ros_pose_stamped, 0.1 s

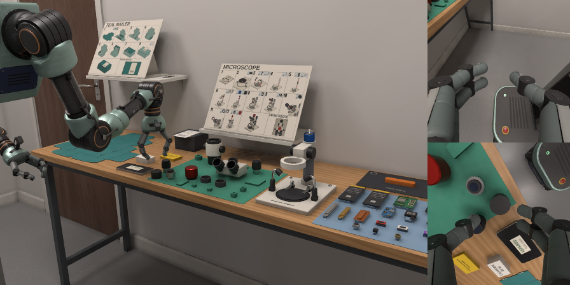R 506 -205 96, 0 0 -100, -80 61 0, 51, tips 0 -35 146, 12 33 146, -12 33 147. L 214 93 67, 1 -88 -47, -100 0 -1, 30, tips 0 24 145, 12 -23 146, -12 -23 146. Base. Camera -631 -1102 532, 84 48 -27, 49 -87 -3
right_pose: {position: {x: 0.5059, y: -0.2054, z: 0.0960}, orientation: {x: -0.444, y: 0.896, z: -0.002, w: 0.001}}
right_gripper: {position: 0.0505}
right_thumb: {thumb_x: 0.0000, thumb_y: -0.0345, thumb_z: 0.1456}
right_index: {index_x: 0.0115, index_y: 0.0331, index_z: 0.1463}
right_middle: {middle_x: -0.0115, middle_y: 0.0331, middle_z: 0.1467}
left_pose: {position: {x: 0.2144, y: 0.0928, z: 0.0671}, orientation: {x: 0.606, y: -0.606, z: 0.367, w: 0.362}}
left_gripper: {position: 0.0297}
left_thumb: {thumb_x: 0.0000, thumb_y: 0.0239, thumb_z: 0.1452}
left_index: {index_x: 0.0115, index_y: -0.0229, index_z: 0.1465}
left_middle: {middle_x: -0.0115, middle_y: -0.0229, middle_z: 0.1465}
base: {forward: 0.0000, left: 0.0000, turn_left: 0.000}

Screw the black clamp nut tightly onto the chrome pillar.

right_pose: {position: {x: 0.5097, y: -0.2062, z: 0.0934}, orientation: {x: -0.444, y: 0.896, z: 0.000, w: -0.001}}
right_gripper: {position: 0.0509}
right_thumb: {thumb_x: 0.0000, thumb_y: -0.0348, thumb_z: 0.1456}
right_index: {index_x: 0.0115, index_y: 0.0334, index_z: 0.1463}
right_middle: {middle_x: -0.0115, middle_y: 0.0335, middle_z: 0.1467}
left_pose: {position: {x: 0.2180, y: 0.0918, z: 0.0661}, orientation: {x: 0.606, y: -0.606, z: 0.365, w: 0.364}}
left_gripper: {position: 0.0295}
left_thumb: {thumb_x: 0.0000, thumb_y: 0.0237, thumb_z: 0.1451}
left_index: {index_x: 0.0115, index_y: -0.0226, index_z: 0.1465}
left_middle: {middle_x: -0.0115, middle_y: -0.0226, middle_z: 0.1465}
base: {forward: 0.0017, left: -0.0010, turn_left: 0.000}
